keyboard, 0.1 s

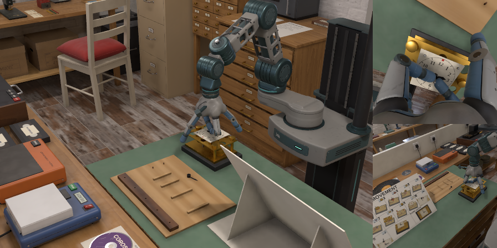R 83 820 1453, 3 100 0, -28 0 96, 4, tips 0 -11 128, 107 0 151, 0 11 127, -107 0 151. Base. Camera 1725, 0 47 88, 100 1 0

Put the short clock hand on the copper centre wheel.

> x4
